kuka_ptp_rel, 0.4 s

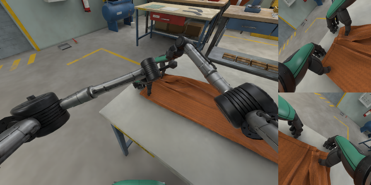R joints 77 13 -39 43 67 -74 -38, 692 -103 17, -11 3 -99, 60 80 -4, 50, tips 15 14 125, 21 80 126, 4 79 125, -13 80 121, -28 82 109. L joints 75 13 -72 91 28 -96 92, 566 -35 17, 0 -13 -99, -91 -40 5, 50, tips 15 -14 124, 21 -79 125, 4 -79 125, -12 -80 122, -28 -82 109. Torso joints 178. Base. Head 0 36. Camera 176 0 420, 68 0 -74, 0 -100 0

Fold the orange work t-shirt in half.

R: PTP_REL {A1 -0.27, A2 0.36, A3 0.08, A4 0.61, A5 0.04, A6 -0.15, A7 0.12}
R: GRIP(39.9)
R: SET_thumb({thumb_x 0.1, thumb_y 5.1, thumb_z -0.1})
R: SET_index({index_x 0.0, index_y -5.2, index_z 0.0})
R: SET_middle({middle_x -0.1, middle_y -5.6, middle_z 0.9})
R: SET_ring({ring_x -0.1, ring_y -4.9, ring_z 0.0})
R: SET_little({little_x 0.0, little_y -6.1, little_z 0.0})
L: PTP_REL {A1 -0.02, A2 -0.09, A3 -0.02, A4 0.23, A5 -0.04, A6 -0.26, A7 0.16}
L: GRIP(40.5)
L: SET_thumb({thumb_x -0.2, thumb_y -5.0, thumb_z -0.1})
L: SET_index({index_x 0.0, index_y 5.2, index_z 0.0})
L: SET_middle({middle_x 0.1, middle_y 4.4, middle_z 0.1})
L: SET_ring({ring_x 0.0, ring_y 5.2, ring_z 0.0})
L: SET_little({little_x 0.0, little_y 5.2, little_z 0.0})
